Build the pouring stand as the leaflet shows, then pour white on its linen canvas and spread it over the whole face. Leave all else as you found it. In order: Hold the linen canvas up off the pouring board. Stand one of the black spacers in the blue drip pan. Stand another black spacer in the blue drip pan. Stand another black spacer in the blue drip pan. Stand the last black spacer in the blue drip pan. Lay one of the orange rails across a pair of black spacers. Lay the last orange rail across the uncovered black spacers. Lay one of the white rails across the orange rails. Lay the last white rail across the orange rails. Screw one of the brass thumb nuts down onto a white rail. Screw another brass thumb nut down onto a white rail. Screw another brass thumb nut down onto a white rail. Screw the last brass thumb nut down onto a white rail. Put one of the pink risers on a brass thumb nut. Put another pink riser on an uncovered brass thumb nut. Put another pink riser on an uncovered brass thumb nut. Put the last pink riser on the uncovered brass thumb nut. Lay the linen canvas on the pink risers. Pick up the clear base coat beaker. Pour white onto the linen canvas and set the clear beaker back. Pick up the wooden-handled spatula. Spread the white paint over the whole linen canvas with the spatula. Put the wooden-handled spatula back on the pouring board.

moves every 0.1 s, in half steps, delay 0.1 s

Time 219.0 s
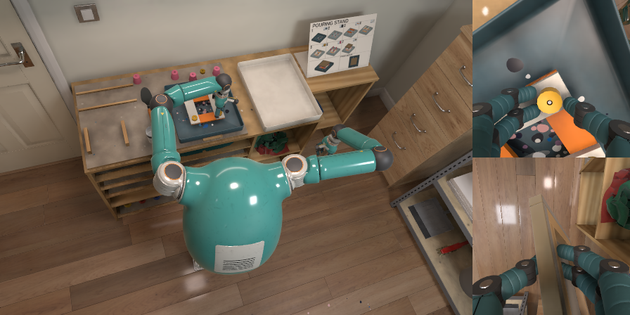C562 R658875451500600500462500593008t500487644i512513646m488511646e670770395 L522853492500600500476500403027t500522645i512475646m488480646e460790451

L488462502500488500500
L465454509500464500500t500501500i500501500m500497500
L437464515500434500500t500502500m500496500
L418480520500410500500t500503501
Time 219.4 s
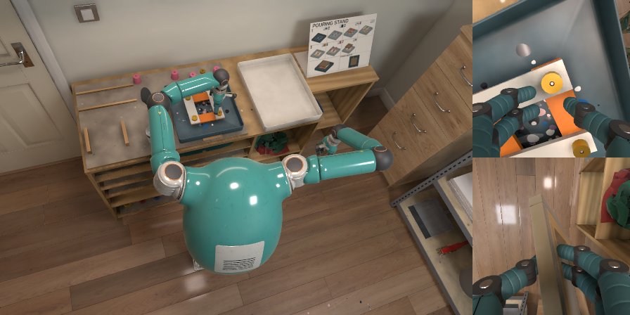C562 R658875451500600500462500593008t500487644i512513646m488511646e670770395 L516846494499600500495500400028t500523645i512475646m488479646e457787450

L412492521500398500500m500498501
L410500521500394500500m500499501
L408500522501394502500
L408500522501394502500
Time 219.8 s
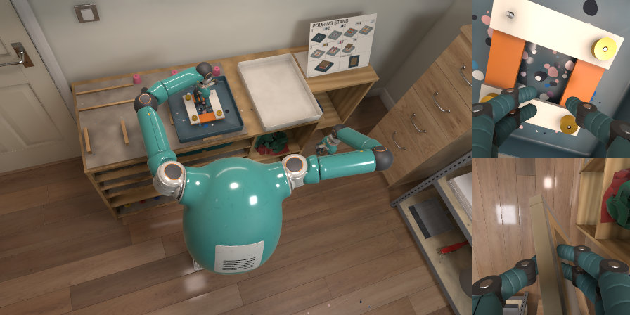C562 R658875451500600500462500593008t500487644i512513646m488511646e670770395 L498844498500600500564500423032t500525646i512476646m488476647e445785447

L410500521500394500500
L409500524500392500500
L409500524501394502500
L408500522501394502500
